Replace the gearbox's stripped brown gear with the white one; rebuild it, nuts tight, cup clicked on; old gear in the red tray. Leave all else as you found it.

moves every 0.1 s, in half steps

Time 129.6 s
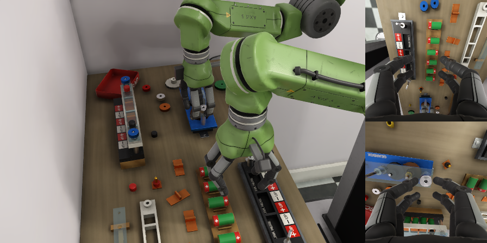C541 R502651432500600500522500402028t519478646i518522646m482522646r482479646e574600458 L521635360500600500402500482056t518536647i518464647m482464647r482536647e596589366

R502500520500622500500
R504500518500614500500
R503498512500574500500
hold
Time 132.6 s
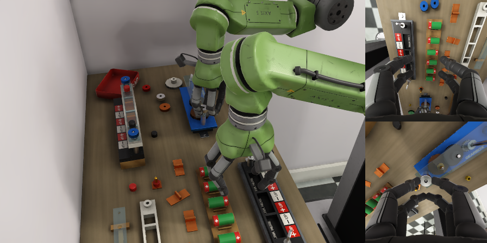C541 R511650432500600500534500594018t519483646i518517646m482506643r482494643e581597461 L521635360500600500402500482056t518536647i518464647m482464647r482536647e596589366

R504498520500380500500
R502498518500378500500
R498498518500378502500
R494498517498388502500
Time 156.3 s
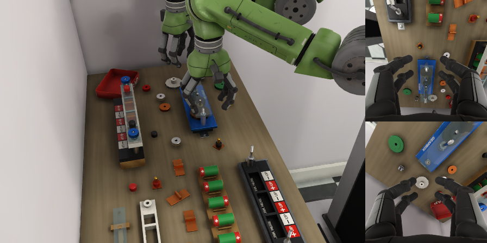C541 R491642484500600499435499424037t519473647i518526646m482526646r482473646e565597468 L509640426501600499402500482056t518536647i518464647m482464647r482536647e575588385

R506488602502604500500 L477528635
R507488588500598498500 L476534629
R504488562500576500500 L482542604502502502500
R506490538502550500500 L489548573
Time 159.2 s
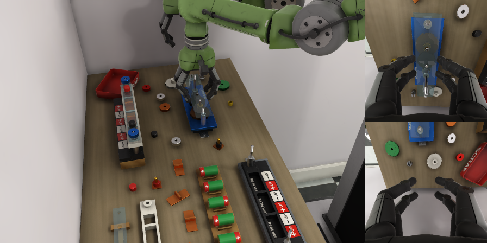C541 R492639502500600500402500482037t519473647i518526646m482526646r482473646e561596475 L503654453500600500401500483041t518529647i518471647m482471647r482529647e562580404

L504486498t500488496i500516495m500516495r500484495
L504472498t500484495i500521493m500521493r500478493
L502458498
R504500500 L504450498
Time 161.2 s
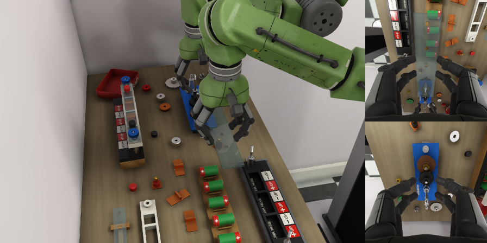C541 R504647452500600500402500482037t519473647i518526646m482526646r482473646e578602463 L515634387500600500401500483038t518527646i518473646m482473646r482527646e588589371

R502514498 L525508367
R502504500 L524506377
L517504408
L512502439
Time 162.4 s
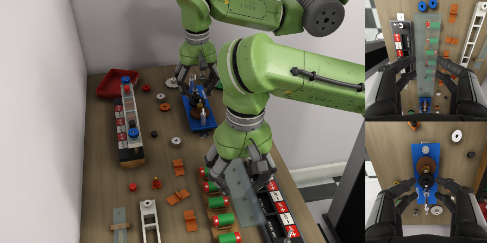C541 R504650452500600500402500482037t519473647i518526646m482526646r482473646e579601463 L520635359500600500401500483038t518527646i518473646m482473646r482527646e595588366

R502540502
R502540502
R502534500
R502518500
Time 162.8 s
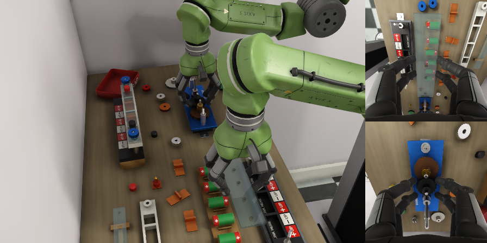C541 R504658452500600500402500482037t519473647i518526646m482526646r482473646e580602463 L520636359500600500401500483038t518527646i518473646m482473646r482527646e595589366

R502506500
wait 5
R502498502
hold
hold
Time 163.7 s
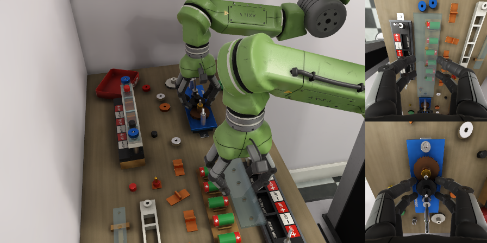C541 R504659452500600500402500482037t519473647i518526646m482526646r482473646e580602463 L520636359500600500401500483038t518527646i518473646m482473646r482527646e595589366

hold
Rt500505500i500495500m500495500r500504500
hold
Rt500505500
Rt500505500i500500501m500495500r500504500
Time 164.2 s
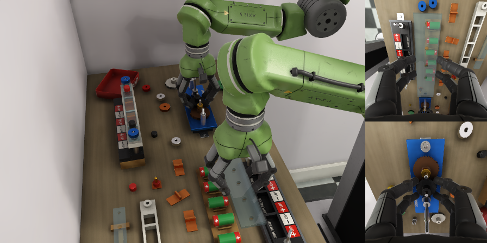C541 R504659452500600500402500482029t519478647i518523647m482522646r482477646e580602463 L520636359500600500401500483038t518527646i518473646m482473646r482527646e595589366

Rt500505500m500495500r500504500
Rt500499500m500500501
Rt500499500m500501500r500504501
Ri500500499r500504500
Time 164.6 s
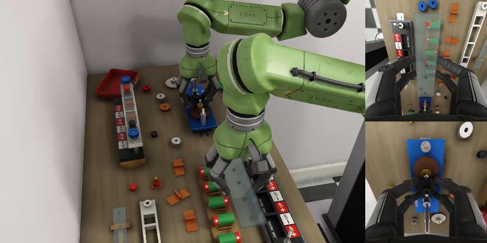C541 R504659452500600500402500482029t519479647i518524647m482522647r482480647e580602463 L520636359500600500401500483038t518527646i518473646m482473646r482527646e595589366

Rt500501500i500497499m500497499r500501500
Rt500505499i500491498m500491498r500505498
Rt500507498i500488497m500488497r500508497
Rt500508497i500487496m500488496r500510496
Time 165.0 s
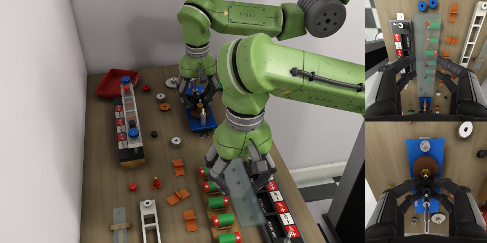C541 R503659452500600500402500482026t519480647i518522647m482519647r482482646e580602463 L520636359500600500401500483038t518527646i518473646m482473646r482527646e595589366

R502492500t500508497i500486495m500488496r500511496
R502480500t499509497i500485495m500487496r500512496
R502464500t499510497i500485495m500486495r500513496
R502450498t499506498i500490497m500491497r500508497 L502498500
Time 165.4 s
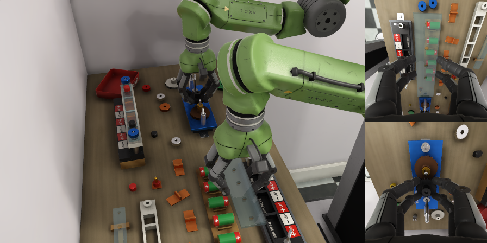C541 R504654452500600500402500482023t519481646i518520646m482518646r482482646e580602463 L520636359500600500401500483038t518527646i518473646m482473646r482527646e595589366

R502440500
R502436500
R502436500t500508497i500489496m500489496r500510496
R502438500t500509497i500488496m500488496r500512496
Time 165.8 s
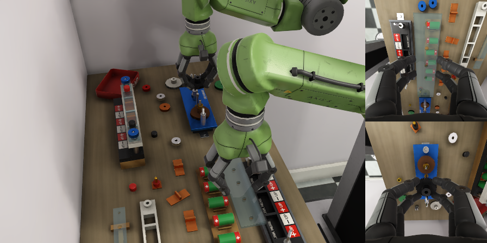C541 R504642452499600500402499482024t519481646i518520646m482518646r482482646e578601463 L520636359500600500401500483038t518527646i518473646m482473646r482527646e595589366

R510452497502484498500t500510496i500486495m500486495r500513495
R525474493502456498500
R551508489500426500500
R575542485500406500500t499508497i500488496m500488496r500511496
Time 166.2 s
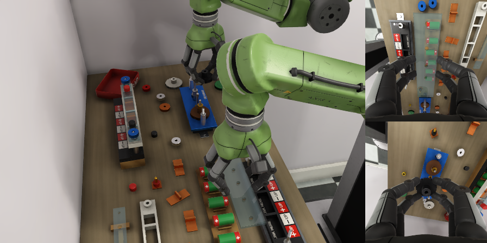C541 R510639451500600500414500448023t519481646i518520646m482518646r482482645e581599463 L520636359500600500401500483038t518527646i518473646m482473646r482527646e595589366

R589576483500396500500t499509497i500486495m500486495r500513496
R585598484500392500500
R565604486498398500500
R539594490498412500500
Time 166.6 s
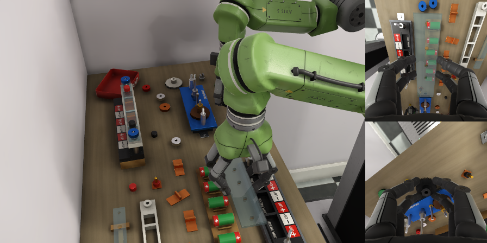C541 R526658447500600500472500404023t519481646i518520646m482518646r482482646e599601467 L520635359500600500401500483038t518527646i518473646m482473646r482527646e595589366

R520574496500438500500
R506548499500470500500
R502524500
hold
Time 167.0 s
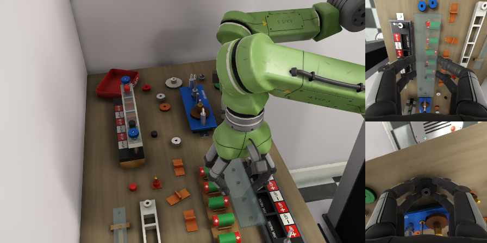C541 R527668447501600500492500400023t519481646i518520646m482518646r482482646e601601467 L520636359500600500401500483038t518527646i518473646m482473646r482527646e595589366

Rt499507498i500491497m500491497r500508497
hold
hold
Rt500504499i500495499m500495499r500504499
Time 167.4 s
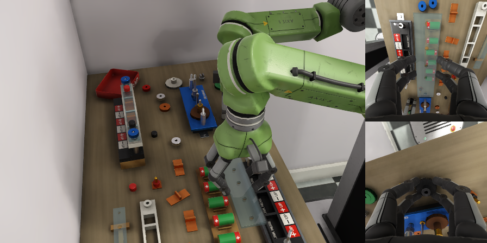C541 R527667447500600500492500400024t519480646i518521646m482518646r482482646e601601467 L520635359500600500401500483038t518527646i518473646m482473646r482527646e595589366

Rt500501500i500499500m500499500r500501500
Rt500499500i500501500m500501500r500499500
Rt500499500i500501500m500501500r500499500
Rt500498500i500502500m500502500r500498500
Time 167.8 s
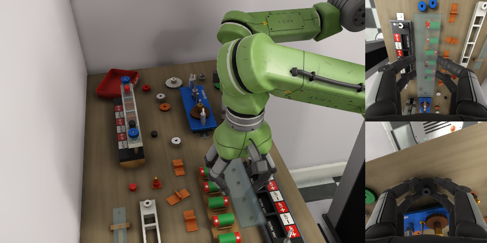C541 R527667447500600500492500400028t519479647i518522647m482520647r482480646e601601467 L520636359500600500401500483038t518527646i518473646m482473646r482527646e595589366

Rt500497500i500503500m500503500r500497500
Rt500494500i500506500m500507500r500493500
hold
Rt499497500i500502500m500504500
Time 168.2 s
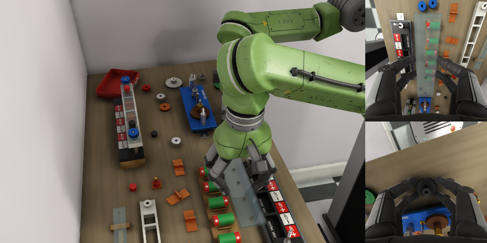C541 R527667447500600500492500400039t519473647i518528647m482526647r482474646e601601467 L520636359500600500401500483038t518527646i518473646m482473646r482527646e595589366

hold
R502486500
R502464500
R494440499500490500500
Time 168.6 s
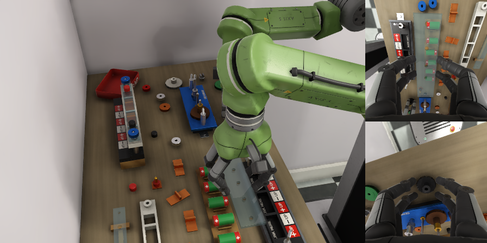C541 R527663447500600500492500400038t518473647i518527647m482527647r482473646e601601467 L520636359500600500401500483038t518527646i518473646m482473646r482527646e595589366

R479422494500474500500
R454416486500458500500
R430418481500446500500
R413430478500440500500
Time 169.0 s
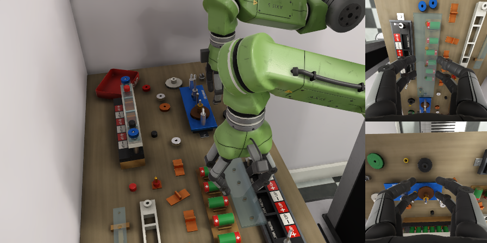C541 R516646444500600500523500403038t518473647i518527647m482527647r482473646e591600465 L520635359500600500401500483038t518527646i518473646m482473646r482527646e595589366

R409452477500438500500
R424482479500442500500
R450512485500448500500
R477530492500464502500
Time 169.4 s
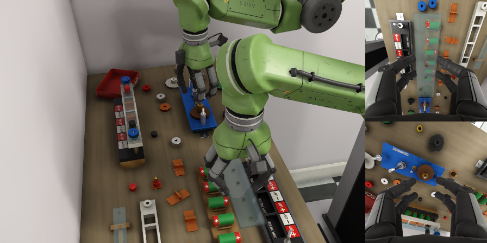C541 R502645440501600500558500419038t518473647i518527647m482527647r482473646e575598460 L520636359500600500401500483038t518527646i518473646m482473646r482527646e595589366

R494534497500482502500
R502536500
R502534502
R502534502
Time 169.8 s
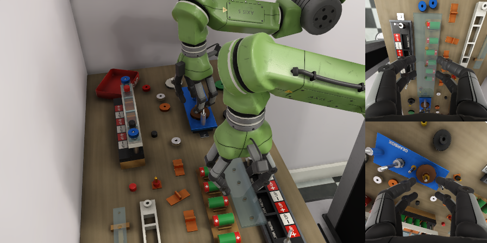C541 R501652440500600500562500421038t518473647i518527647m482527647r482473646e575599460 L520635359500600500401500483038t518527646i518473646m482473646r482527646e595589366

R502528500
R502520500
R502508500
hold
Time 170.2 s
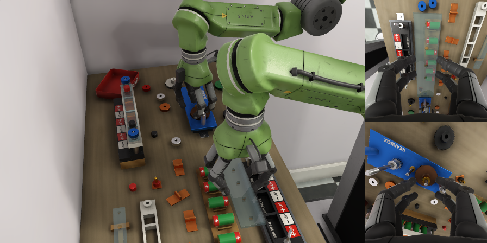C541 R501656440500600500562500421038t518473647i518527647m482527647r482473646e575600460 L520636359500600500401500483038t518527646i518473646m482473646r482527646e595589366

hold
hold
Rt500505500i500495500m500494500r500504500
hold
Rt500505500i500495500r500504500
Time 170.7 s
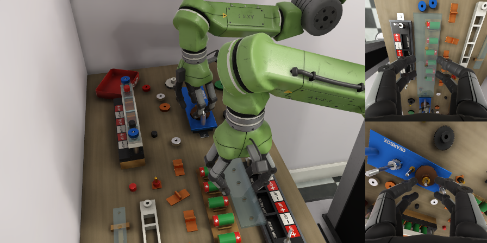C541 R501656440500600500562500421032t518476647i518524647m482523647r482475646e576600460 L520636359500600500401500483038t518527646i518473646m482473646r482527646e595589366

Rt500505500i500495500m500494500r500504500
Rt500505500i500495500m500494500r500504500
Rt500505500i500495500m500494500r500504500
Rt500505500i500495500m500494500r500504500
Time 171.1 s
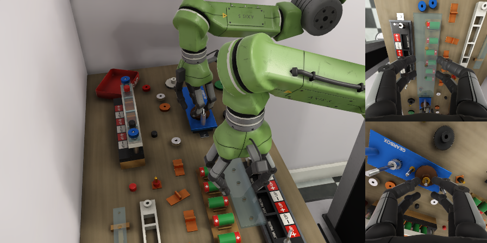C541 R501656440500600500562500421020t518482647i518519647m482517647r482480646e576600460 L520636359500600500401500483038t518527646i518473646m482473646r482527646e595589366

Rt500505500i500495500m500494500r500504500
Rt500505500i500495500m500494500r500504501
Rt500505500i500495500m500494500r500504501
Rt501500500i500499500m500494500r500505500
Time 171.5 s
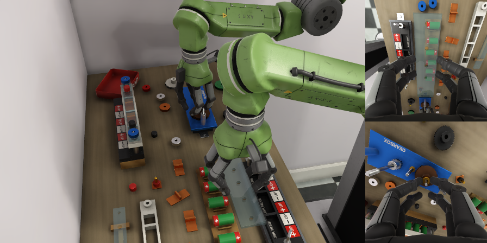C541 R501656440500600500562500421012t518487647i518515647m482510647r482484647e576600460 L520636359500600500401500483038t518527646i518473646m482473646r482527646e595589366

Rm500494499r500506499
Rt500500499r500506499
Rr500505500
Rr500505500
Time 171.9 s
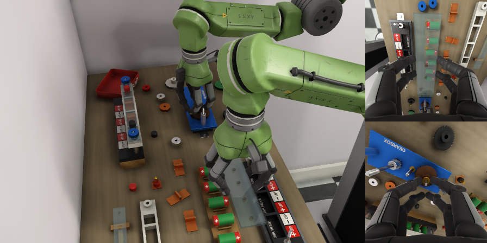C541 R501656440500600500562500421013t518486647i518515647m482505646r482490647e576600460 L520636359500600500401500483038t518527646i518473646m482473646r482527646e595589366

Rm500499500r500505500
Rt500502499i500496499m500498499r500502499
Rt500506498i500491497m500493497r500507497
Rt500509496i500486494m500488494r500511494
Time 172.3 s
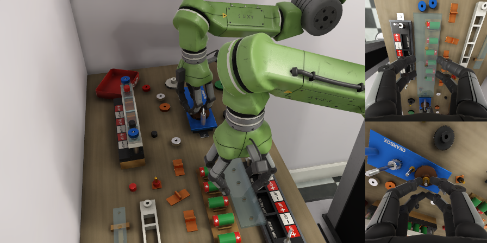C541 R501656440500600500562500421012t518486647i518514647m482505646r482492647e576600460 L520636359500600500401500483038t518527646i518473646m482473646r482527646e595589366

Rt500510496i500485494m500487494r500513494
R502488500m500487494
R502468500
R502448500
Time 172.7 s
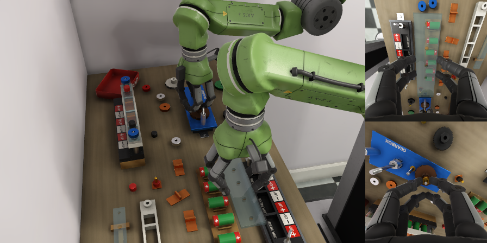C541 R501653440500600500562500421010t518487646i518513647m482504646r482493646e576599460 L520636359500600500401500483038t518527646i518473646m482473646r482527646e595589366

R502432500
R494440501
R480464502500498500500
R460500502
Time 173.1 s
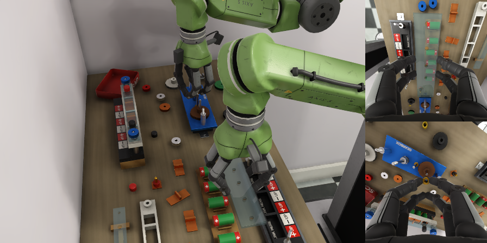C541 R500642440500600500562500422010t518487646i518513647m482504646r482493646e573597460 L520635359500600500401500483038t518527646i518473646m482473646r482527646e595589366

R436534502500498498500
R426566503500498500500
R428588503500496500500
R446594501
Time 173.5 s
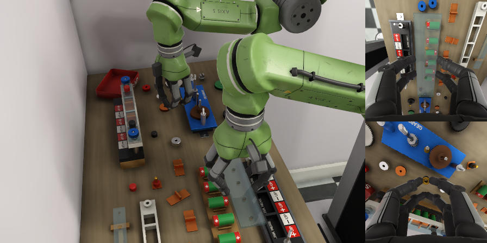C541 R486654441501600501564500423010t518487646i518513647m482504646r482493646e560596458 L520636359500600500401500483038t518527646i518473646m482473646r482527646e595589366

R468584501498498502500
R488564501
R498542502
R502524500
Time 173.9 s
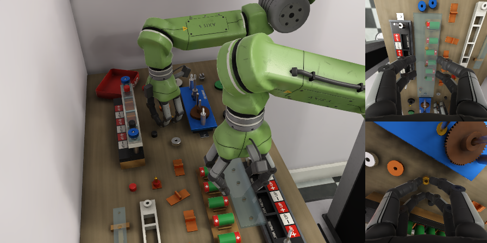C541 R481668441501600500565499424010t518487646i518513647m482504646r482493646e555595457 L520635359500600500401500483038t518527646i518473646m482473646r482527646e595589366

hold
hold
R502500500500500502500
hold
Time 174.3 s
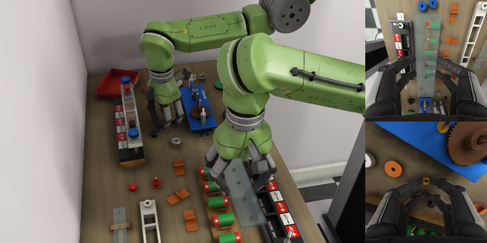C541 R481669441500600500564500424010t518487646i518513646m482504646r482493646e556595457 L520636359500600500401500483038t518527646i518473646m482473646r482527646e595589366

hold
Rt500505498i500493497m500494497r500506497
Rt500501500i500499500m500499500r500501500
Rt500499500i500501500m500501500r500499500
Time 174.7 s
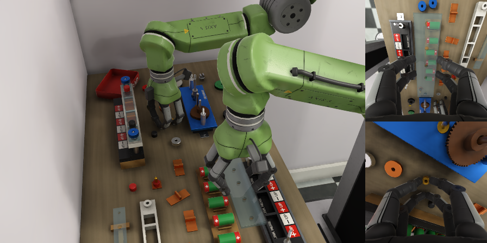C541 R481669441500600500564500424011t518487646i518513646m482505646r482492646e556596457 L520636359500600500401500483038t518527646i518473646m482473646r482527646e595589366

Rt500498500i500502500m500502500r500499500
Rt500498500i500502500m500502500r500498500
Rt500497500i500503500m500503500r500497500
Rt500491500i500510500m500512500r500487500
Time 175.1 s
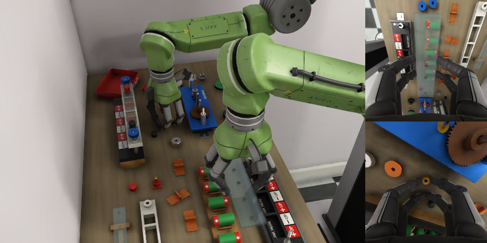C541 R481669441500600500564500424016t518484646i518516646m482508646r482490646e556596457 L520636359500600500401500483038t518527646i518473646m482473646r482527646e595589366

Rt500489500i500511500m500514500r500485500
Rt500489500i500511500m500512500r500485500
Rt500493500r500489500
R502492502t500499500i500501500r500496500
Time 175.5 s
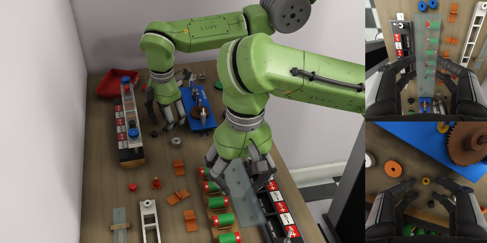C541 R481669441500600500564500424038t518472646i518526646m482520646r482474646e556596457 L520636359500600500401500483038t518527646i518473646m482473646r482527646e595589366

R502480502t500502500i500497500m500498500r500503500
R510452499t500507499i500491498m500492498r500511498
R526418499500502500500t500510498i500487497m500487496r500515496
R554400499t500503501i500498501m500503501r500501501
